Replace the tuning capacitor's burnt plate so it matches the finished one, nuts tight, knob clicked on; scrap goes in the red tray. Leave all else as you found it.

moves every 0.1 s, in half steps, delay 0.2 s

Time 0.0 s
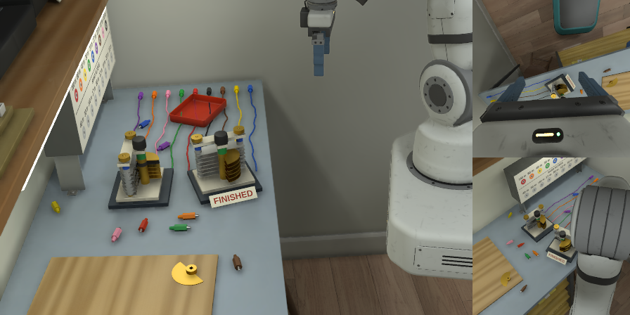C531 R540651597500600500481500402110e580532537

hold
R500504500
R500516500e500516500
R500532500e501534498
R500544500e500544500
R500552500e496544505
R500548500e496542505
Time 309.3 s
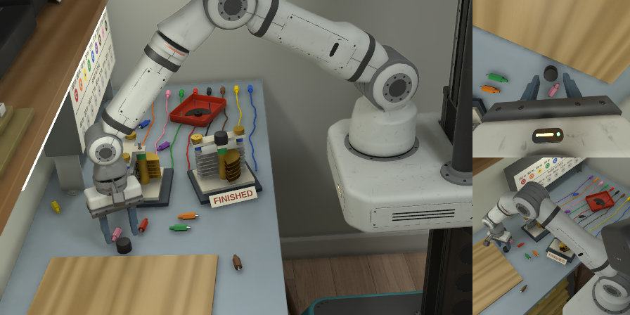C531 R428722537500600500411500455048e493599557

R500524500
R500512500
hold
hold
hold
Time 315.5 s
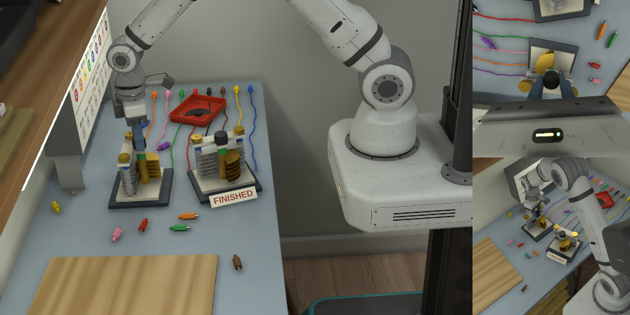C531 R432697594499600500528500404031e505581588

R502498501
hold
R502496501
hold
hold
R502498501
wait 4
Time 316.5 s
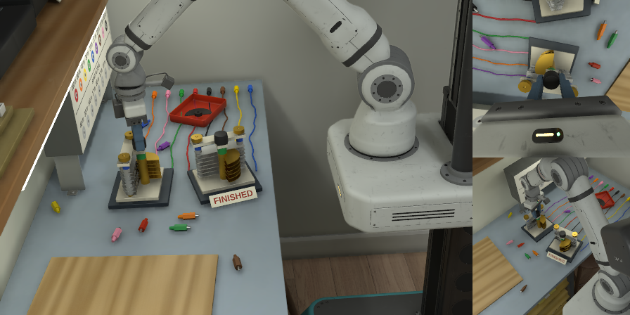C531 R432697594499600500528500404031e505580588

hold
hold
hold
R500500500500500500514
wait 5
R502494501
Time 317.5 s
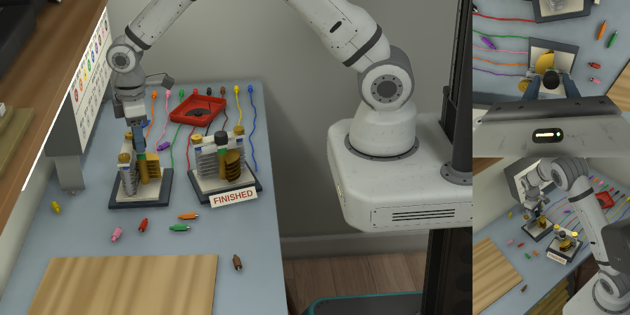C531 R432697594499600500528500404045e505580588

R502478501
R502456501500498500540
R506430500500498500540
R515414499500500500540
R539420497500500500540
R557438495500500500540
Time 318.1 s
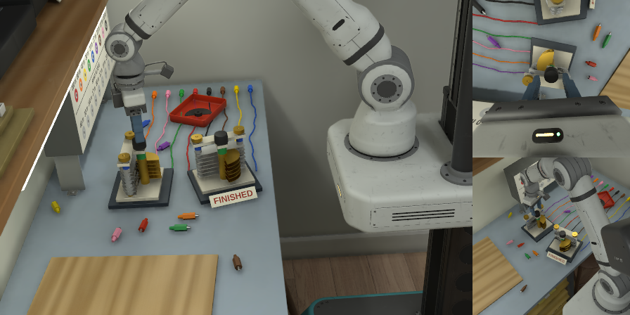C531 R433688594499600500529500404047e510576588

R553460494500500500540
R536478496500500500536
R516492497
hold
hold
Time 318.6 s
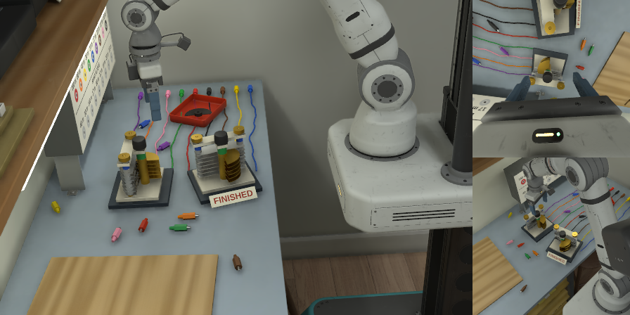C531 R444674593498600500529501404092e525566586

hold
hold
hold
hold
hold
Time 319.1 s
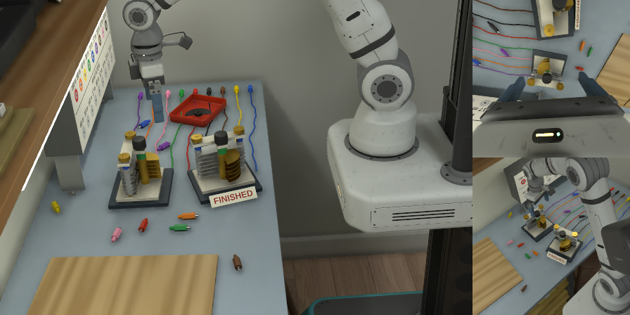C531 R445673593499600500529501404110e525566586

hold
hold
hold
hold
hold
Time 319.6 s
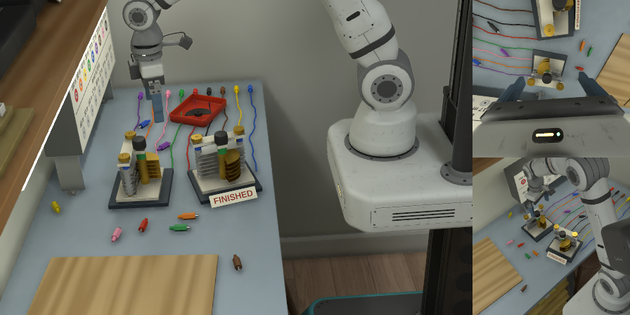C531 R444673593499600500529501404110e525566586

done
